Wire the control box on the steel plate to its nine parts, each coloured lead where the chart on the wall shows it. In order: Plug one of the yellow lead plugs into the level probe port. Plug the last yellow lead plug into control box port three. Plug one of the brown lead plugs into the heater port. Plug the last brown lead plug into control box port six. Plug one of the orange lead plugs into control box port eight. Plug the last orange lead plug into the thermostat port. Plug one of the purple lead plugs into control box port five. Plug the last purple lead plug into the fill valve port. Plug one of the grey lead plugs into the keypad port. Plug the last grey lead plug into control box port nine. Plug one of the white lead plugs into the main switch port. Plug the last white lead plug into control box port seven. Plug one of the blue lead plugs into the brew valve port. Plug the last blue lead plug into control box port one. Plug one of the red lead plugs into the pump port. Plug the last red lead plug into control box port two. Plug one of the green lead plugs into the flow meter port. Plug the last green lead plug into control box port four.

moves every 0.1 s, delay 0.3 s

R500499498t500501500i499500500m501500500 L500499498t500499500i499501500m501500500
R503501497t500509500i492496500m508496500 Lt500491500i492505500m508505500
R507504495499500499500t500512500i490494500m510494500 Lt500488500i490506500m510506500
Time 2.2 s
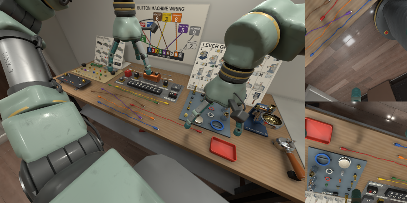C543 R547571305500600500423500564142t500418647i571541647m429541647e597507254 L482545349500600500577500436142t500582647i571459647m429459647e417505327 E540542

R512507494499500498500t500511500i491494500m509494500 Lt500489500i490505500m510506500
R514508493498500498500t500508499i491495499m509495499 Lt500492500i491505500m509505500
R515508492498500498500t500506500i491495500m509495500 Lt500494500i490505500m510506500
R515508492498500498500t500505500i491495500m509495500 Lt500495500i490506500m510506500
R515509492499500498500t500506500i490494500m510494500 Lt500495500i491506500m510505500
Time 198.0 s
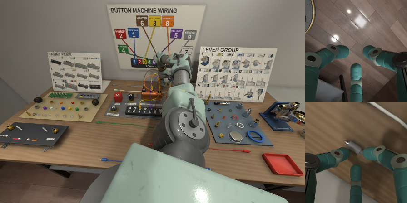C543 R529629442526596511404525510023t500480647i517510647m483510646e535555369 L402600183490596472467470411025t500520647i517490647m482490647e402543129 E430542

R505504498
R507503498
R509502499t500498501
R509502499
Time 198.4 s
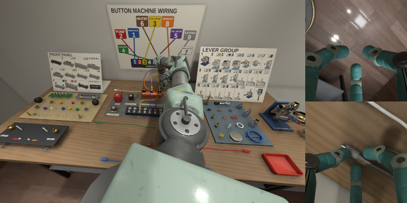C543 R530633442526596512404525510023t500481646i517510647m483510646e533558370 L402601183490596472467471410025t500520647i517490647m482490647e402543129 E430542

R507502499t500496502
Rt500499501i496497500m504498500 L501498500
hold
Ri497498500
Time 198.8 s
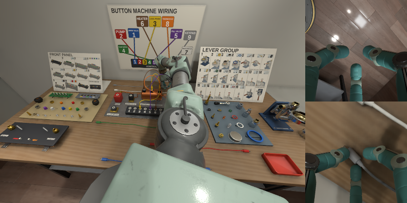C543 R532633442526596511404525510023t500480646i516510646m483510646e534558370 L402601183490596472467471410025t500520647i517490647m482490647e402543129 E430542

R502500499i496498500m504498500
Rt500503499i496498498m504498498
Rt500505498i494497497m506497497
hold
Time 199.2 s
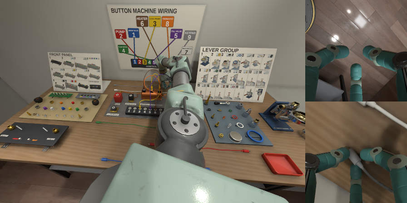C543 R532633442526596512404524510018t500481646i513507646m486508646e535558370 L402601183490596472467471410025t500520647i517490647m482490647e402543129 E430542

Rm505497497
R502499498t500505499i494496497m506496497
Rt500505498i493496496m507495496
R501497498t500506498i492495495m508495495
R501494499t500507497i491494494m509494494
R498487499i491494494m510494494
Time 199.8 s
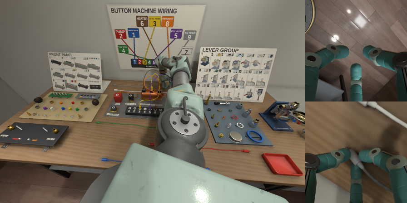C543 R532634442526596511404525510014t500482645i511507646m488507646e535558370 L402601183490596472467470410025t500520647i517490647m482490647e402543129 E430542

R493479499t500509496i490494494m511494494
R492478499t500505498i492497496m508497497
R493484499
hold
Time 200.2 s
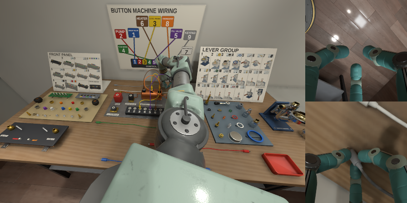C543 R532632442526596511404524510010t500484645i510505644m489505644e536558369 L402600183490596472467470411025t500520647i517490647m482490647e402543129 E430542

R499496498m508497496
hold
hold
hold
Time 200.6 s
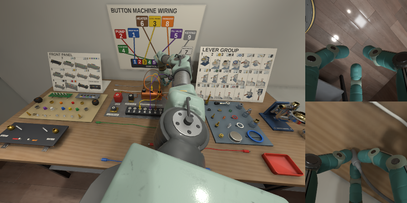C543 R530627442525596511404524510010t500485645i510505645m489505645e536556369 L402601183490596472467471410025t500520647i517490647m482490647e402543129 E430542

R495480497505497498500m508498496
R488461496510494497500
R482443496514493495500
R481436496516493495500t500505498i491497496m509497496
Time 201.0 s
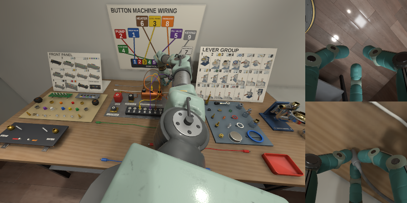C543 R530627442525596511404524510010t500485645i510505645m489505645e536556369 L402600183490596472467470411025t500520647i517490647m482490647e402543129 E430542

R478435495516493495500t500506497i489496494m511496494
R477438495515493495500t500507496i487495493m512495493
R479448495512493496500m513495493
R484461496509495497500t500507497
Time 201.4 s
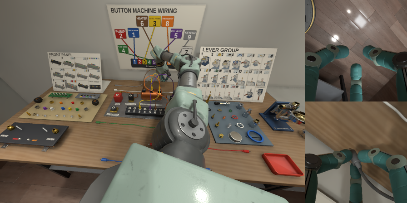C543 R525613441528593525404527507010t500485645i510505645m489506645e545557367 L402600183490596472467470411025t500520647i517490647m482490647e402543129 E430542

R488472496506495498500
R489477496505496498500t500503499i491497496m508498496
R490478496505495499500
R489477496506495499500
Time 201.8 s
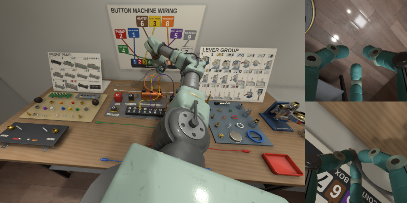C543 R518596441530587540405531504009t500486644i510506645m490506644e548556366 L402601183490596472467470411025t500520647i517490647m482490647e402543129 E430542

R487474496506495499500
R485471496507494499500
R483469495507494498500
R481464495508493498500i490497495
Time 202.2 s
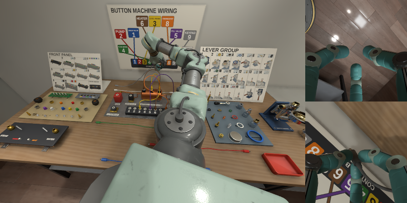C543 R515589440529584547405532501010t500486644i510506645m489507645e549552365 L402601183490596472467470411025t500520647i517490647m482490647e402543129 E430542

R478459494510492498500
R474453493511491498500
R471448492512490498500e493464496
R469444492513489498500e492454493
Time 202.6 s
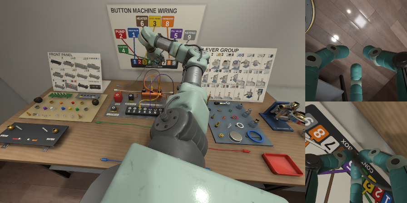C543 R509579440527579555406534497010t500486644i510506645m489507645e549547365 L402601183490596472467470411025t500520647i517490647m482490647e402543129 E430542

R467442492513488498500e491446489
R466441491513488498500t500504498i489496494m510497495e489443485
R467442491513488498500t500505497i487495493m512496494e487442482
R468442491513489498500t500506497i486494492m513495493e485443479
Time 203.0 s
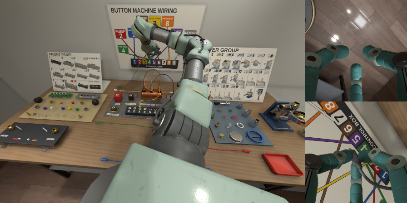C543 R501564438523571567408537492010t500486644i510506645m489507645e547535364 L402600183490596472467470411025t500520647i517490647m482490647e402543129 E430542

R468442491513489498500t500506497e484450480
R468442490512490499500
R468443490510491500500t500503499i488496494m510497495
R469442490510492500500t500502499i490497494m508498496
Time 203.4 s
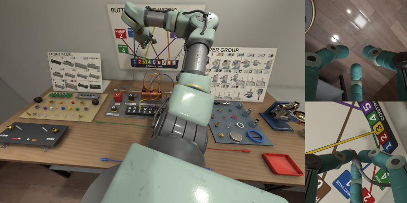C543 R489545436515559579410542486009t500486644i510506645m490507645e543516358 L402600183490596472467470411025t500520647i517490647m482490647e402543129 E430542

R470442490509492500500
R470441490510492501500
R470441489509492501500i490497495m509498496
R469441489509492501500
